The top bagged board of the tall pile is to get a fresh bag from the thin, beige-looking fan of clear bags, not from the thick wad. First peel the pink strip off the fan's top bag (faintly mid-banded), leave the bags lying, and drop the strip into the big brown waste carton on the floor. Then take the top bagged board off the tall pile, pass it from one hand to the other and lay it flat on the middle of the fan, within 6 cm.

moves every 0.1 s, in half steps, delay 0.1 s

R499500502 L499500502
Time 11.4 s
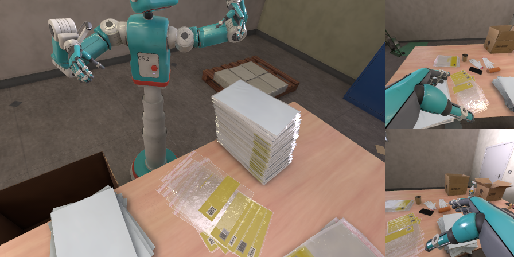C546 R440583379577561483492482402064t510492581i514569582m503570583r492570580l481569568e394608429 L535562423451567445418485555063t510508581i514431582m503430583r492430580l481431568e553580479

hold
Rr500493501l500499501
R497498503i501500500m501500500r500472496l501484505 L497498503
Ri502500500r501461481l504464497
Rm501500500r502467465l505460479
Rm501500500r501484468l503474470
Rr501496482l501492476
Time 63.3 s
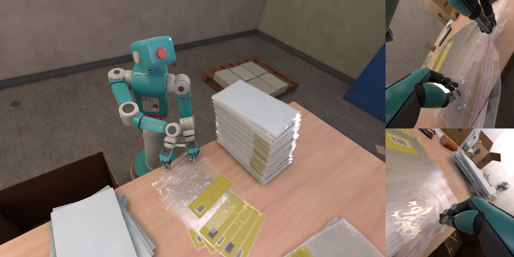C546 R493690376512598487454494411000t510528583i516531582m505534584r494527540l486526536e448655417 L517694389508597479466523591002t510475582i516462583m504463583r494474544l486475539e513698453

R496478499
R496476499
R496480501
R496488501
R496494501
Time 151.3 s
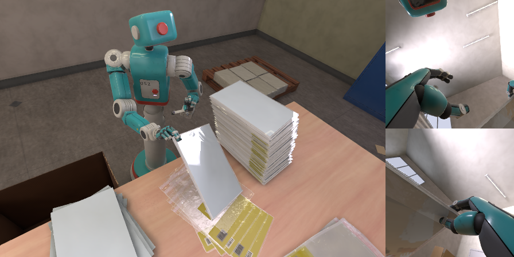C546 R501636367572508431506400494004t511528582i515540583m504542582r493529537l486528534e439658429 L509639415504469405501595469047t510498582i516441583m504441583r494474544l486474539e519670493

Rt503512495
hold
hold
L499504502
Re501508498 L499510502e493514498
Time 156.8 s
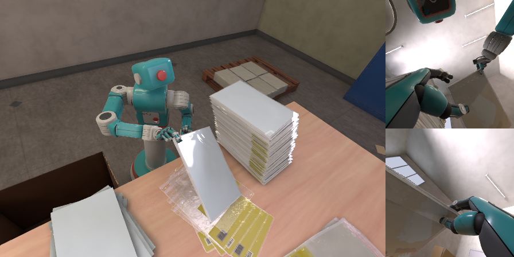C546 R502637366572508431506400494004t510528582i516540583m504542582r493529537l486528534e426662408 L509683415504469405501595469047t510498582i516441583m504441583r494474544l486474539e512711494

R513506488499502498500
R515506487499504498500e530498501
R516506485500504500500e530494503
R516506485e529496506
R516508485500504500500e531498507
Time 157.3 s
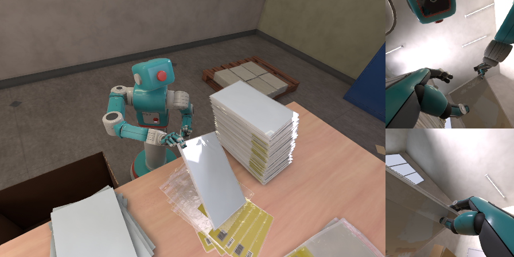C546 R506639361570508429506400494004t511528582i516540583m504542582r493529537l486528534e432663409 L509683415504469405501595469047t510498582i516441583m504441583r494474544l486474539e512712494

R515508487
R515506487
R514506485499502498500
R514508485499504498500
R512512490500504500500
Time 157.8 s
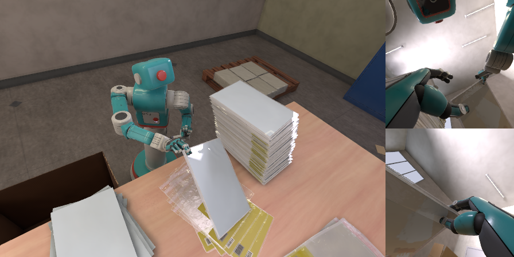C546 R511642356568508427506400494004t511528582i516540583m504542582r493529537l486528534e441663410 L509683415504469405501595469047t510498582i516441583m504441583r494474544l486474539e512711494

R506514494
R499518498500502500500
R496522501502502499500
R491524505
R488526508502500501500
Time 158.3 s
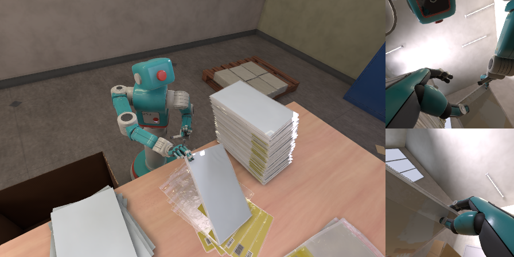C546 R512647354567509426506400493003t511528582i516540583m504542582r493529537l486528534e446665412 L509683415504469405501595469047t510498582i516441583m504441583r494474544l486474539e512711494

R486528508
R486530508501500502500t503510496m499494497
R488530510501500502500t502509497m499495498
R488530510502500501500t501508497
R488532508502500501500m500495498
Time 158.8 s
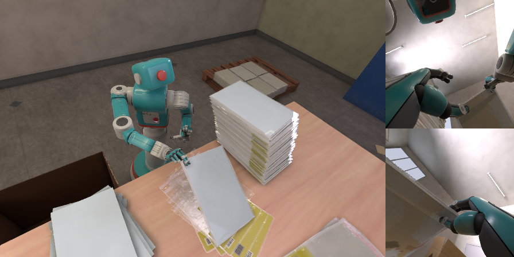C546 R510655355566512426508401492003t512528582i516540583m504542582r493528537l486528534e441670410 L509683415504469405501595469047t510498582i516441583m504441583r494474544l486474539e512711494

R490534507503500503500
R490536507506500505500
R490536507506500505500
R492536507506500506500
R494536506507500508500
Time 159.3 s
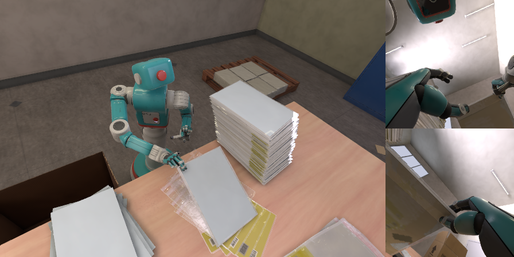C546 R508665356566517427511401487002t512528582i516540583m504541582r493529537l486528534e437675410 L509683415504469405501595469047t510498582i516441583m504441583r494474544l486474539e512711494

R493538504509500508500t499508497m500497499
R493536504511500509500
R495534504512500511500
R497530503514500512500
R497528503514500512500
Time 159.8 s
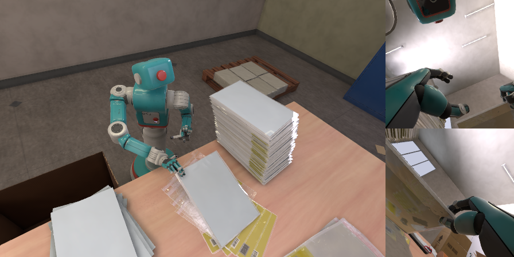C546 R507675356564529429520404478002t511528582i516540583m504540582r493529537l486528534e434678410 L509683415504469405501595469047t510498582i516441583m504441583r494474544l486474539e512711494

R499526502514500512500
R499522502514500512500
R499520502514500512500
R499516502512500511500
R499512502509500510500
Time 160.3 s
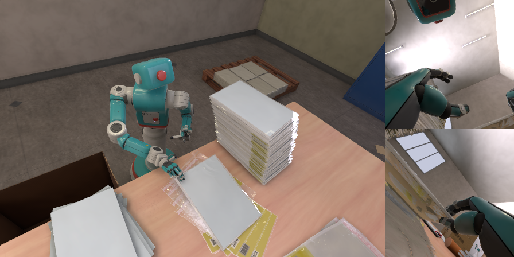C546 R507682356560545434530411466003t511528582i516540583m504540581r493529537l486528534e433678409 L509683415504469405501595469047t510498582i516441583m504441583r494474544l486474539e512711494

R499508502507500508500
R499504502506500505500
R499502502i499495498m500499499
hold
hold
hold
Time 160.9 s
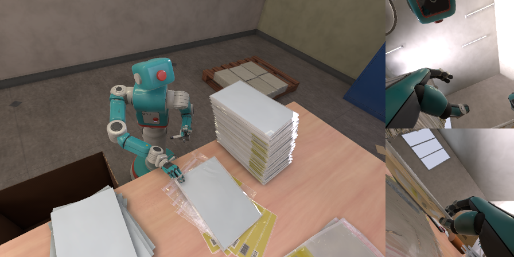C546 R507685356557551436534414462004t511527582i516541583m504541581r493529537l486528534e433676409 L509683415504469405501595469047t510498582i516441583m504441583r494474544l486474539e512711494

hold
hold
R500498500
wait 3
R497500503503500503500
R496500501504500505500t500507497i499496498m500499500
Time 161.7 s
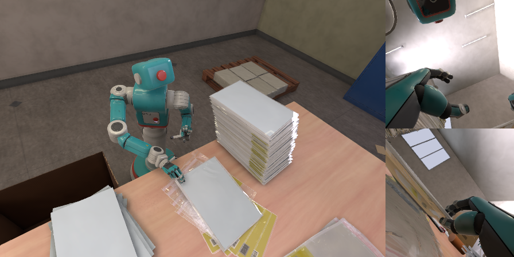C546 R507685356558551436534414462004t510527582i516541583m504541581r493529537l486528534e434676409 L509683415504469405501595469047t510498582i516441583m504441583r494474544l486474539e512711494

R496500501506500506500t500502499i500498499
R499502502511500509500t500499500i500501500m500501500e502490499
R499504502514500512500t500497500i500503500m500503500
R497504503515500514500t500499500i500501500m500501500e504482499
R497504503515500516500t500498500i500502500m500503500
